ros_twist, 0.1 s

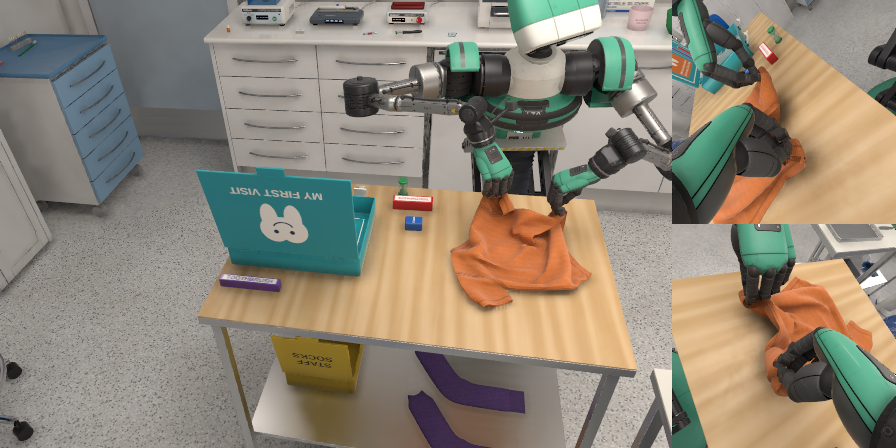R 407 -135 907, -30 4 -95, 83 50 -24, 0, tips 17 54 118, 23 60 126, 4 54 125, -12 50 122, -27 52 110. L 453 25 876, 0 0 -100, 21 98 0, 0, tips 20 -55 118, 21 -65 127, 4 -47 121, -12 -50 122, -28 -52 109. Base. Camera 1619 -419 1739, -78 -9 -62, -7 100 -6

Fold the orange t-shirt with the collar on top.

right_twist: {linear: {x: -0.073, y: -0.017, z: -0.056}, angular: {x: 0.09, y: 0.14, z: 0.22}}
right_gripper: {position: 0.000}
right_thumb: {thumb_x: 0.000, thumb_y: 0.000, thumb_z: 0.000}
right_index: {index_x: 0.000, index_y: 0.000, index_z: 0.000}
right_middle: {middle_x: 0.000, middle_y: 0.000, middle_z: 0.000}
right_ring: {ring_x: 0.000, ring_y: 0.000, ring_z: 0.000}
right_little: {little_x: 0.000, little_y: 0.000, little_z: 0.000}
left_twist: {linear: {x: -0.055, y: 0.050, z: -0.040}, angular: {x: -0.02, y: 0.08, z: 0.06}}
left_gripper: {position: 0.000}
left_thumb: {thumb_x: 0.000, thumb_y: 0.000, thumb_z: 0.000}
left_index: {index_x: 0.000, index_y: 0.000, index_z: 0.000}
left_middle: {middle_x: 0.000, middle_y: 0.000, middle_z: 0.000}
left_ring: {ring_x: 0.000, ring_y: 0.000, ring_z: 0.000}
left_little: {little_x: 0.000, little_y: 0.000, little_z: 0.000}
cmd_vel: {linear: {x: 0.000, y: 0.000}, angular: {z: 0.00}}
